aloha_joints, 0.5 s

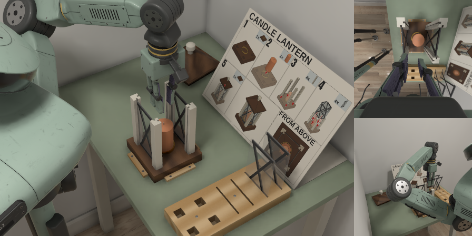R joints -51 118 51 119 46 105 30, 502 -117 1046, 0 0 -100, 91 -40 0, 24. Torso joints 568. Base. Camera -184 -612 1855, 58 39 -72, 56 -83 0
[-0.883, 2.064, 0.897, 2.069, 0.795, 1.834, 0.518, 0.20, 0.568, 0.000, 0.000, 0.000]

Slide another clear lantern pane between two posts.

[-0.412, 2.067, 1.100, 1.825, 0.953, 1.842, 0.367, 0.20, 0.567, 0.000, 0.000, 0.000]
